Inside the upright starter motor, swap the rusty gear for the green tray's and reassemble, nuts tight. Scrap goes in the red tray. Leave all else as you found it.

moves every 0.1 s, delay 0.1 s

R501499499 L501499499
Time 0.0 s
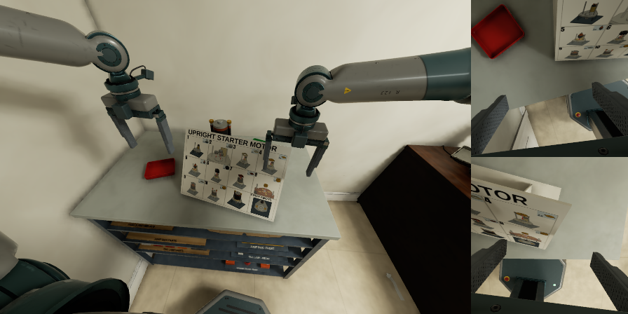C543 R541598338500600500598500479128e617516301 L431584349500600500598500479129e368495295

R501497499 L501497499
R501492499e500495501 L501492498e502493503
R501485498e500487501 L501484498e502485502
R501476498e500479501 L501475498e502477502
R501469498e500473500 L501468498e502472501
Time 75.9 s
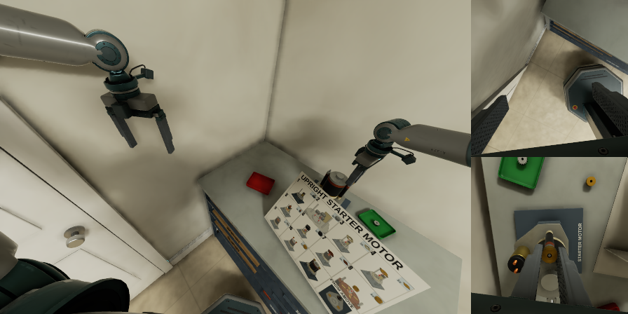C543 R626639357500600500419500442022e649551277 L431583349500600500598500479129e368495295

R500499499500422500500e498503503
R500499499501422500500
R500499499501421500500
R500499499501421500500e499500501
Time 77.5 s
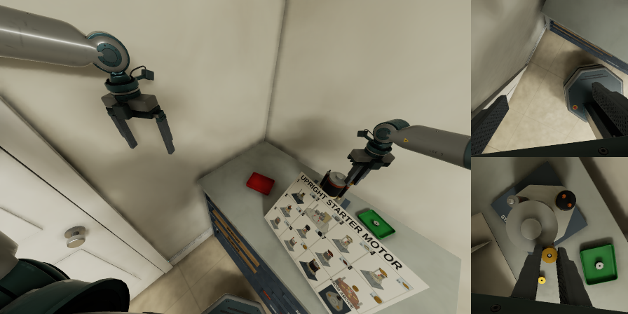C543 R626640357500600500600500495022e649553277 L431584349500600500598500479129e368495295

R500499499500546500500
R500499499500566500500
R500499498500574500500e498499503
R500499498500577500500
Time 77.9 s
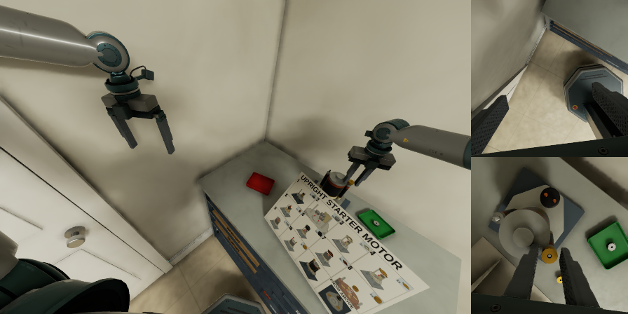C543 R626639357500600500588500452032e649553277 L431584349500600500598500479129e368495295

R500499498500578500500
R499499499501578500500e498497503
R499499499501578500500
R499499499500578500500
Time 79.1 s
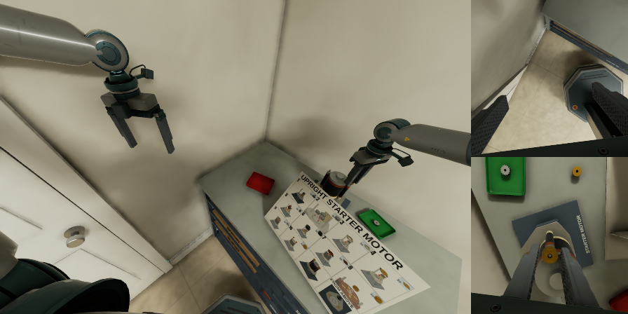C543 R626639357500600500401500486032e649550278 L431583349500600500598500479129e368494295

R500499498500578500500e498496503
R500499498500578500500
R500499499500578500500
R499499499500578500500
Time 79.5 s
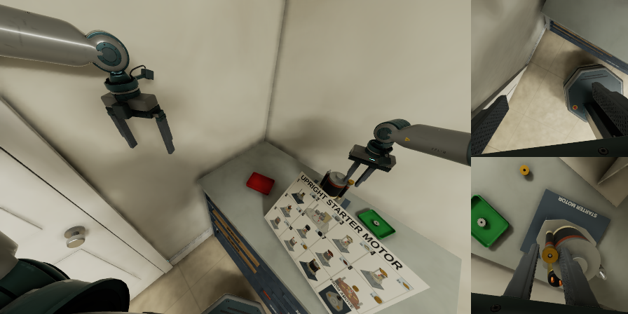C543 R626639357500600500423500564032e649550277 L431584349500600500598500479129e368495295

R499499499500579500500
R500499499500579500500e497498505
R500499499500578500500
R500499499500578500500
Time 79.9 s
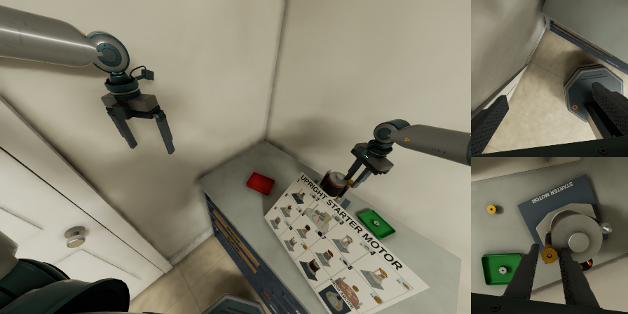C543 R626639357500600500496500600032e649549277 L431584349500600500598500479129e368495295

R500498499500574500500
R500499498499555500500
R500499498499529500468e497498504
R500499498500491500500
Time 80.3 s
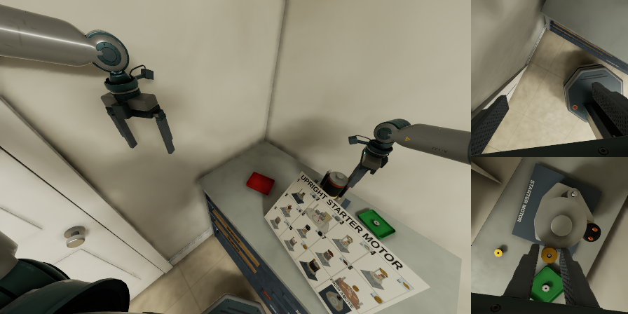C543 R626639357500600500563500578031e649548278 L431583349500600500598500479129e368495295

R500499499500459500500
R500499499500437500500
R500499499500427500500e498502503
R500499499500423500500
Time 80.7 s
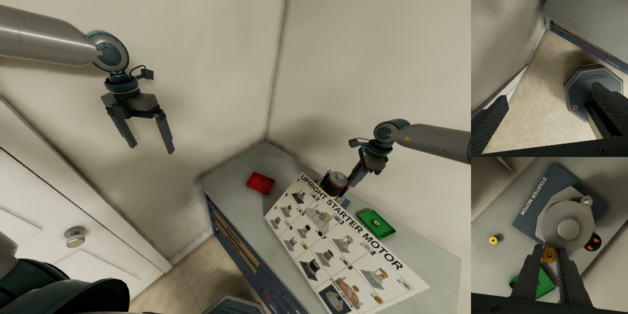C543 R626639357500600500529500596022e648548278 L431583349500600500598500479129e368495295

R500499499500422500500
R500499499501422500500
R500499499501422500500
R500499499501422500500e499502502
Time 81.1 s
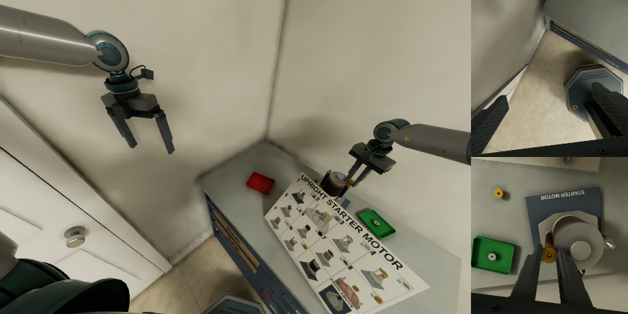C543 R626639357500600500449500586022e649549278 L431583349500600500598500479129e368495295

R500499498500422500500
R500499498500422500500
R500499498500422500500
R500499498500422500500
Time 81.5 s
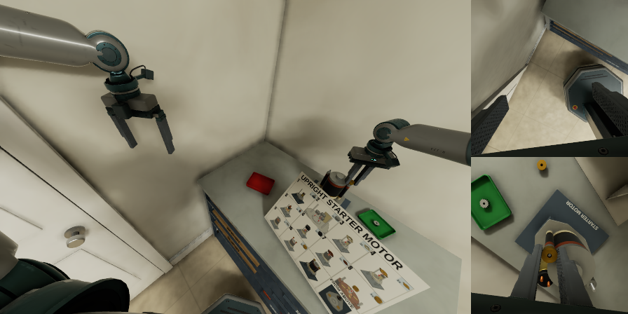C543 R626639357500600500402500521022e649550278 L431584349500600500598500479129e368495295

R500499498500422500500
R500499498500422500500e499501501
R500499498500422500500
R500499498500422500500
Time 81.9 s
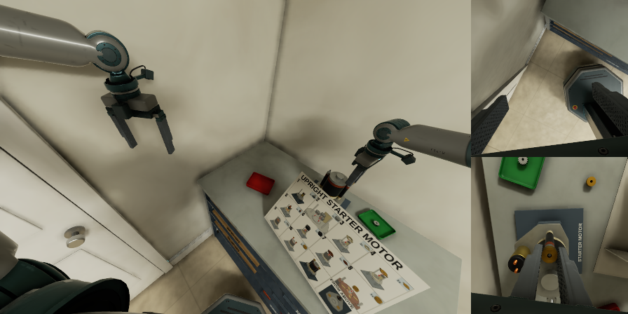C543 R626639357500600500419500441022e649551277 L431584349500600500598500479129e368495295

R500499498500422500500
R500499499500422500500
R500499499500422500500
R500499499500422500500e498501503
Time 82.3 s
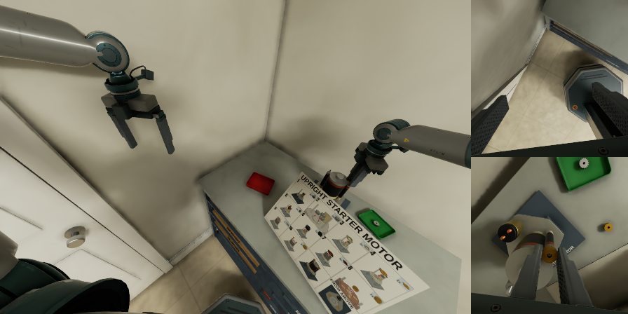C543 R626639357500600500489500401022e649552277 L431584349500600500598500479129e368495295

R500499499500421500500
R500499499500421500500
R500499499500422500500
R500499499500422500500
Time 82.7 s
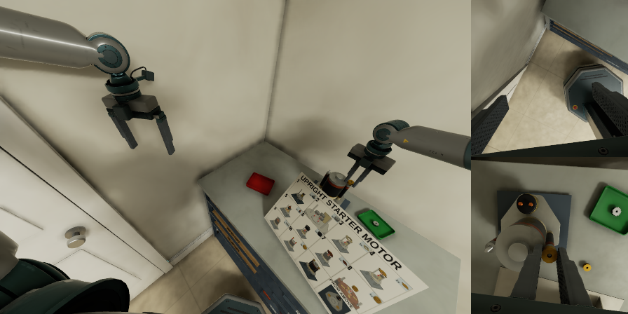C543 R626640357500600500566500425022e649553277 L431584349500600500598500479129e368495295

R500499499500426500500
R500499499500445500500e498500503 Le502500502
R500499499500467500500
hold
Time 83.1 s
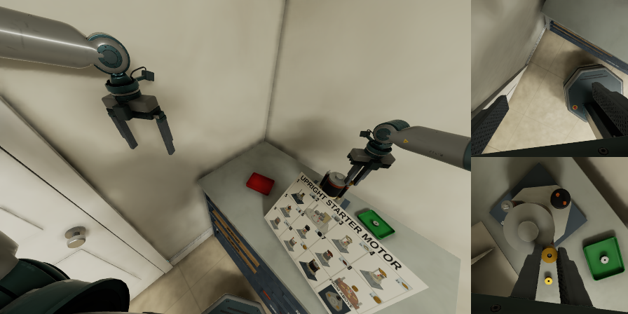C543 R626640357500600500599500488022e649554277 L431584349500600500598500479129e368495295

hold
hold
hold
R500499499500523500510
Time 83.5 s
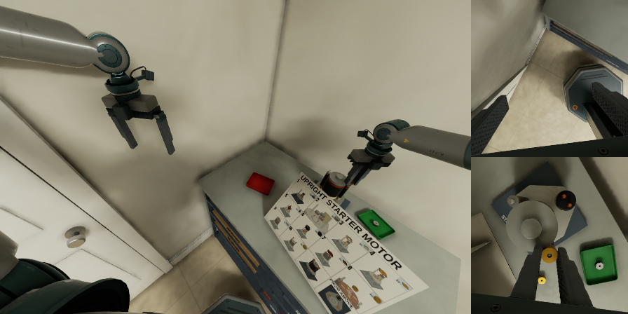C543 R626640357500600500600500496022e649553277 L431584349500600500598500479129e368495295

R500499499500547500500
R500499499500566500500
R500499498500574500500e498499503
R500499498500577500500
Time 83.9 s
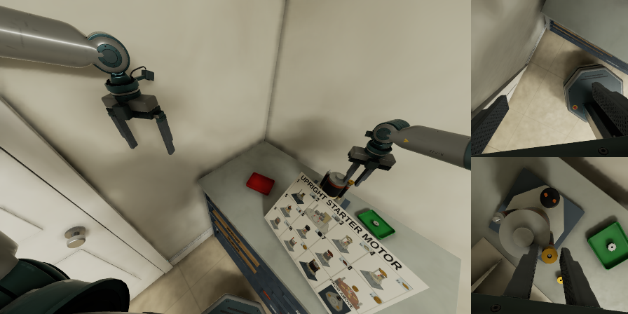C543 R626640357500600500588500452032e649553277 L431584349500600500598500479129e368495295

R500499498500578500500
R499499499500578500500
R500499499500578500500e497497504
R500499499500578500500
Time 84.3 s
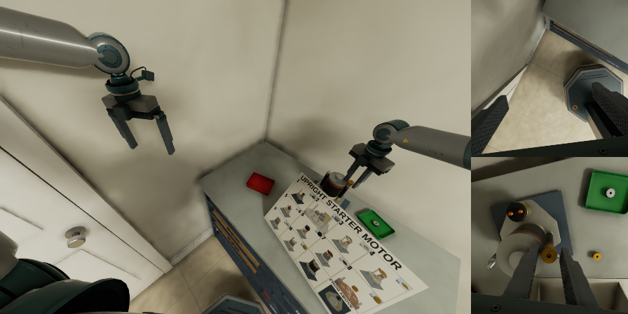C543 R626640357500600500524500403032e649553277 L431584349500600500598500479129e368495295

R500499499500578500500
R499498499500578500500
R499499499500578500500
R500499499501578500500e498496503
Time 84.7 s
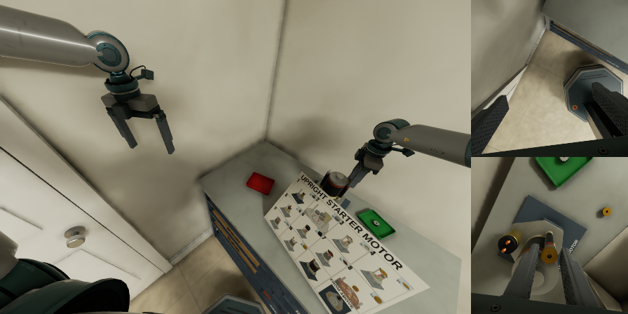C543 R626639357500600499444500417032e649552277 L431584349500600500598500479129e368495295

R500499499501578500500
R500499499500578500500
R500498499500578500500
R500499499500578500500
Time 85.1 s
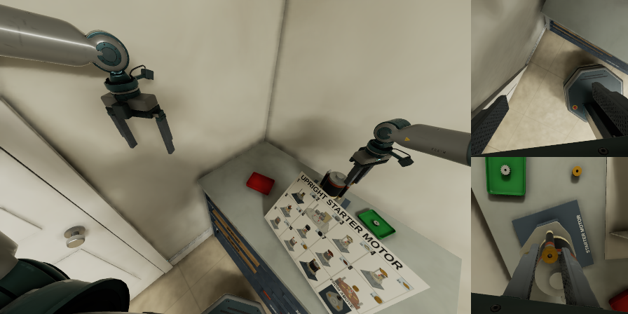C543 R626639357500600500401500486032e649550277 L431583349500600500598500479129e368494295

R499499499500578500500
R499499498500578500500e498498503
R499499498500578500500
R500499499500578500500
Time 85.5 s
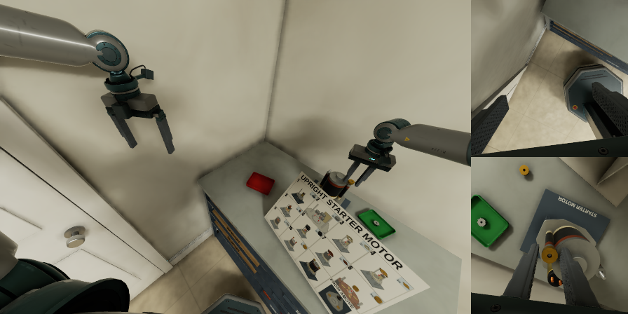C543 R626639357500600500423500564032e649550277 L431583349500600500598500479129e368494295

R500499499500578500500e497495504
R500499499500578500500
R500499499500578500500
R500499499500578500500
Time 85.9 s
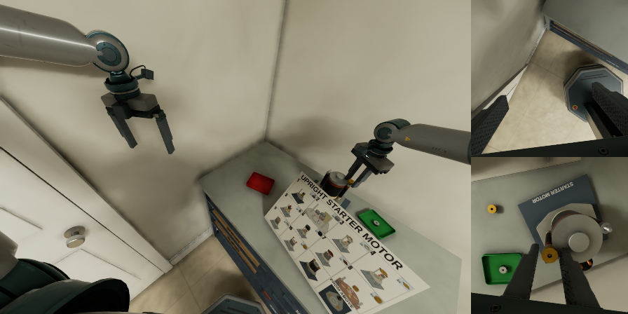C543 R626639357500600500495500600032e648548278 L431583349500600500598500479129e368494295

R500499498500575500500
R500499498500555500500
R500499499500529500467
R499499499500491500500
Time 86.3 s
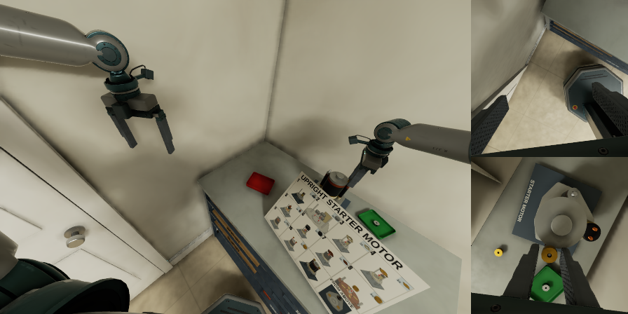C543 R626639357500600500563500578032e648548278 L431583349500600500598500479129e368494295

R499499499500459500500e498501503
R499499499500437500500
R499499499500427500500
R499498499500424500500
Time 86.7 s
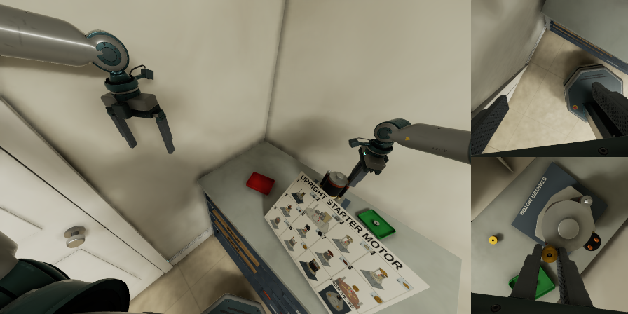C543 R626639357500600500529500596023e648548278 L431583349500600500598500479129e368494295

R499498499500422500500e498504504
R499498499500422500500
R499498498500422500500
R499498498500422500500
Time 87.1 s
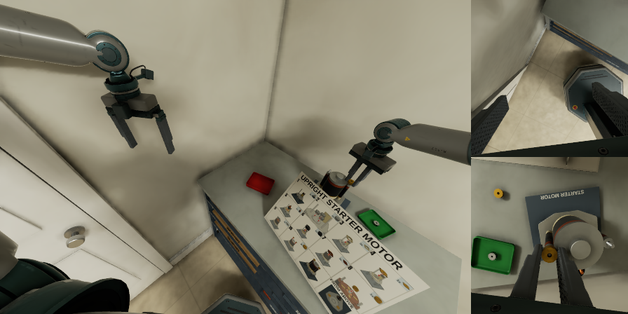C543 R626639357500600500449500586023e648549277 L431584349500600500598500479129e368495295

R499498498500422500500e499502501
R499498498500422500500
R500498498500422500500
R500498498500422500500
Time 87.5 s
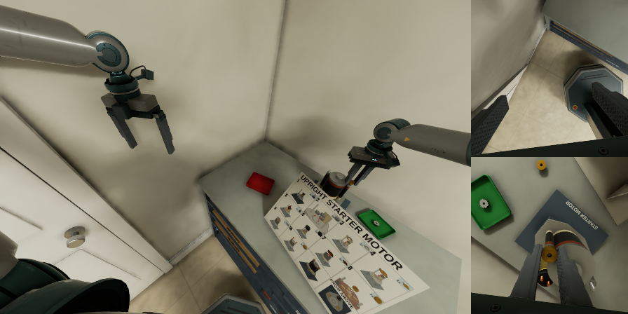C543 R626639357500600500402500521023e649550277 L431584349500600500598500479129e368495295

R500497498500422500500e499502501
R500497498500422500500
R500497498500422500500
R500497498500421500500
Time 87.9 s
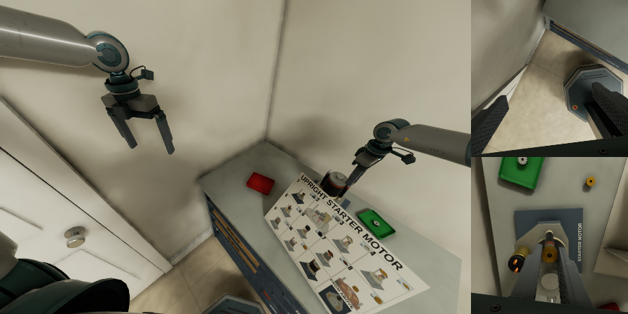C543 R626639357500600500419500442023e649551277 L431584349500600500598500479129e368495295

R500497498500421500500e499502501
R500497498500422500500
R501497498500422500500
R501497499500422500500e499501501
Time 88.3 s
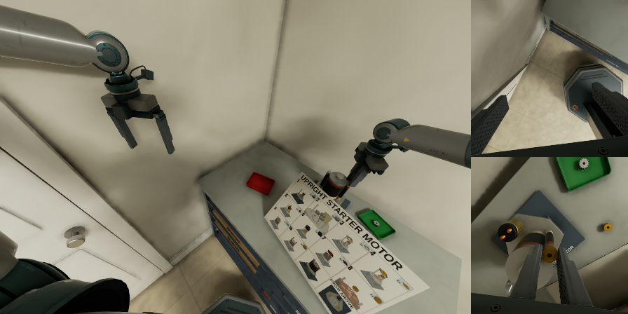C543 R626639357500600500489500401023e649552277 L431584349500600500598500479129e368495295

R501497499500422500500 Le502502503
R501497499500422500500e498501503
R501496499500422500500
R501496499500422500500
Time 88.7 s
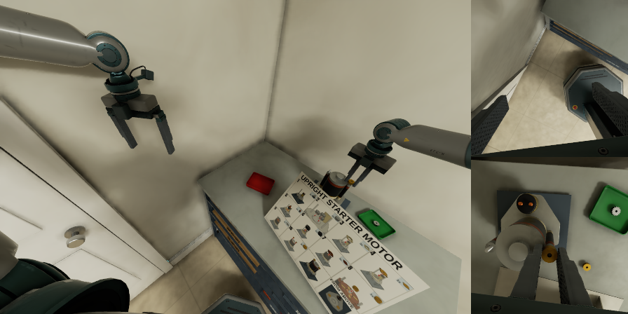C543 R626639357500600500566500425023e649552277 L431584349500600500598500479129e368494295

R500497499500426500500e498499503
R500499499500445500500
R500500499500467500500
hold
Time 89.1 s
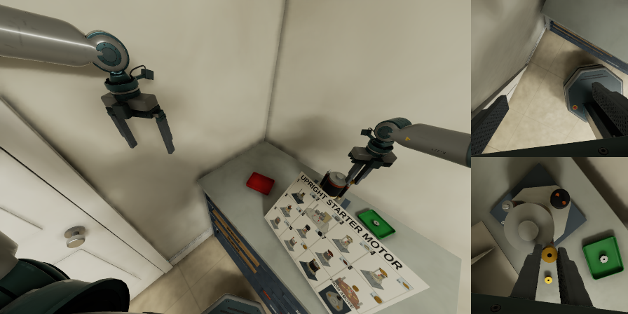C543 R626638357500600500599500488023e649552277 L431584349500600500598500479129e368495295

hold
hold
hold
R500492499
R500485498
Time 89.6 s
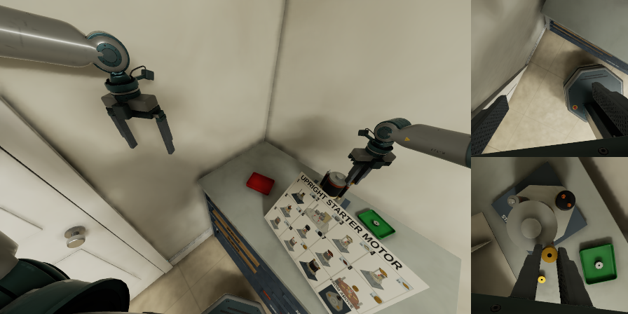C543 R626638357500600500600500496023e649552277 L431584349500600500598500479129e368495295

R501476494500503500500
R503472489500506500500
R506478478500513500500
R509487469500519500500
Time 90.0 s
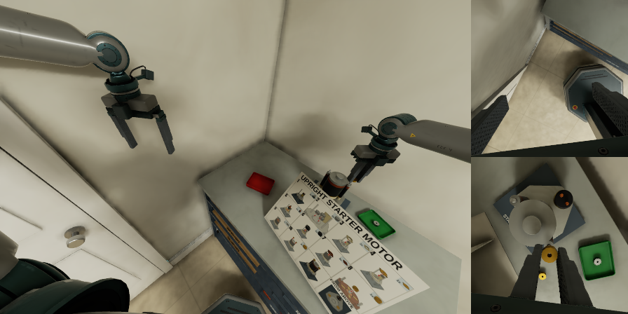C543 R626633356500600500600500493023e650550275 L431584349500600500598500479129e368495295

R512496462500524500500
R513501459500525500500
R513504461500526500500
R511508463500525500500
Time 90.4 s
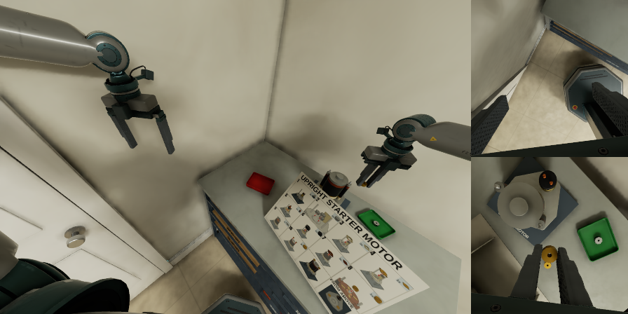C543 R630630346500600500596500471023e655549266 L431584349500600500598500479129e368495295

R510516466500525500500
R509524468499525501500
R508530473499525501500
R506534478499525501500e504512487
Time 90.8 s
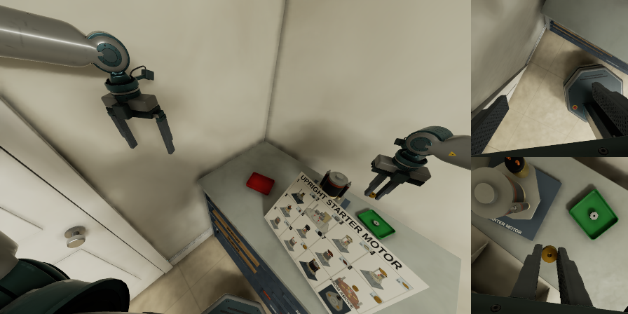C543 R633635336500600500585500447023e659551256 L431584350500600500598500479129e368495295

R505536483500525500500e502511493
R504538486500526500500e501511497
R503539488500526500500
R503540489501526500500
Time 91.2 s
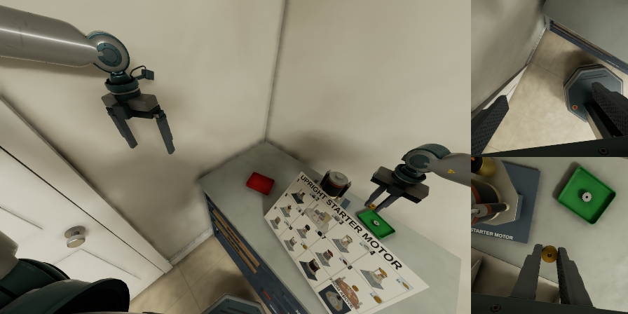C543 R635646330500600499567500426023e661555252 L431584350500600500598500479129e368495296

R503542489500526500500
R503542489501526499500
R502542489500526500500
R502544490500524500500
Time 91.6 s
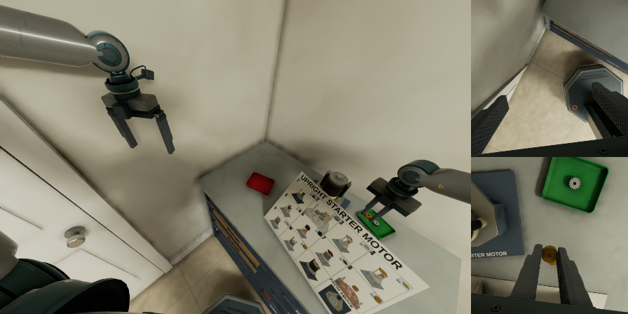C543 R636659327499600499544500410023e661559252 L431584350500600500598500479129e368495295

R501549493500518500500
R501554495
R500550497e492521516
R500541498
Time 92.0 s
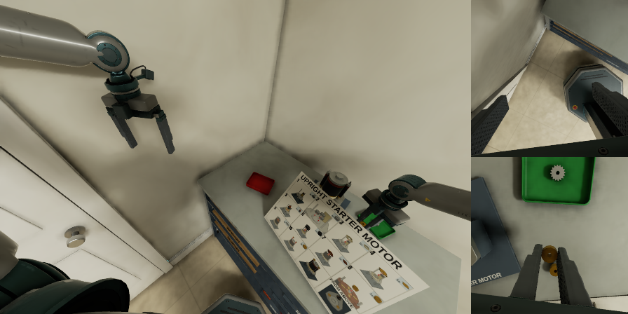C543 R637674325499600499523499403023e660566253 L431584350500600500598500479129e368495296

R500530499
R499523499501500500515
R499515499
hold
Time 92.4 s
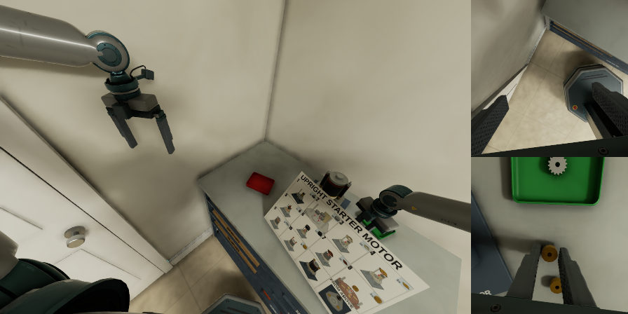C543 R637685324500600500522500403038e658571257 L431584350500600500598500479129e368495295

hold
hold
hold
R500486499
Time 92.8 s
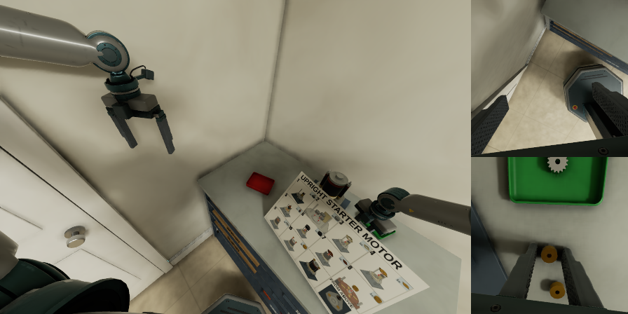C543 R637688324500600500522500402038e658572257 L431584350500600500598500479129e368495295

R500472499
R500457499
R499450499500500500518
R497444502500502500500
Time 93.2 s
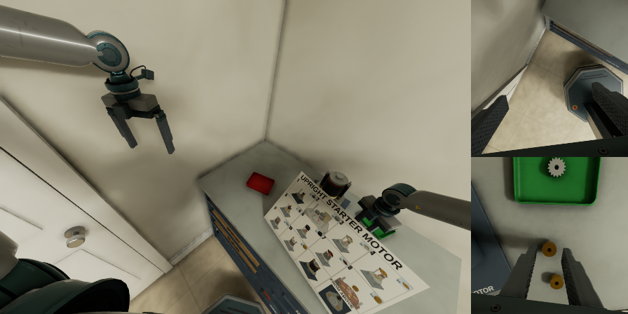C543 R637680324500600500522500402038e659569255 L431584350500600500598500479129e368495295

R496439506500503500534e504476495
R495434510500506500500e502474500
R494430513499507500505e501473502
R492427515499509500500e500473505
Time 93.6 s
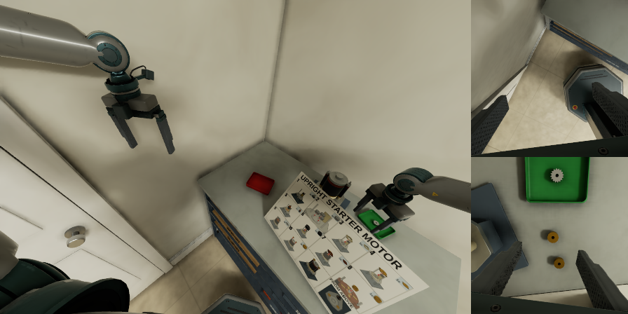C543 R636661327500600500518501402088e661562252 L431584350500600500598500479129e368495296

R491427518499509500500e497474510
R487433527500509500500e493475520
R483442537500509500500
R477459549500509500500
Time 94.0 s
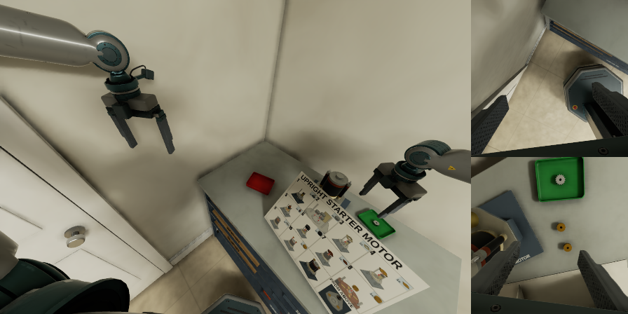C543 R633639333500600500509500400088e660553253 L431583350500600500598500479129e368495296

R473475559500509500500
R470490565500509500500
R470498566500509500500
R473502557500508500500
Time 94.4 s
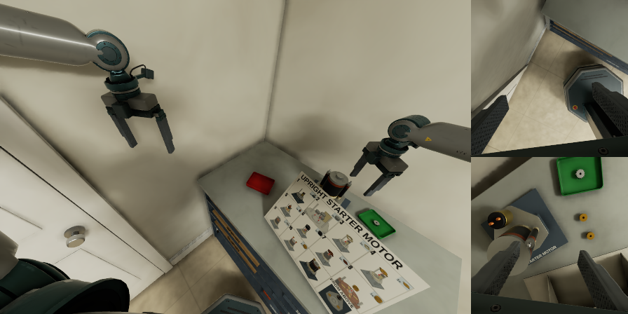C543 R626631351499600500499500400088e654549269 L431583350500600500598500479129e368495295

R478504545501506499500
R486503528501504499500
hold
hold
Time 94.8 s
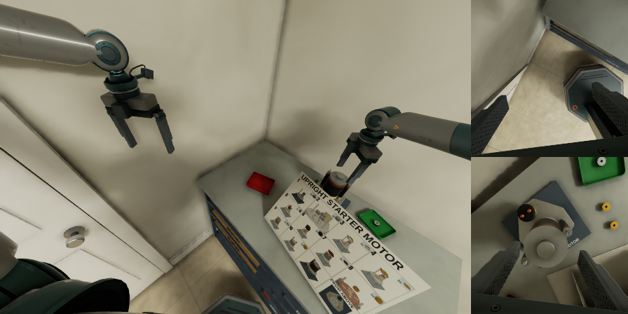C543 R619632365500600499492499400088e644550284 L431583349500600500598500479129e368495295

R500500501
hold
hold
R500511499
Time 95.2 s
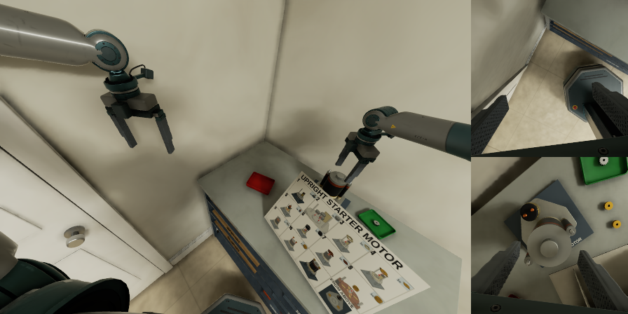C543 R619633366500600500492500400088e643550285 L431583349500600500598500479129e368495295

R500522499
R500529498
R500529499
R500526499e495512507
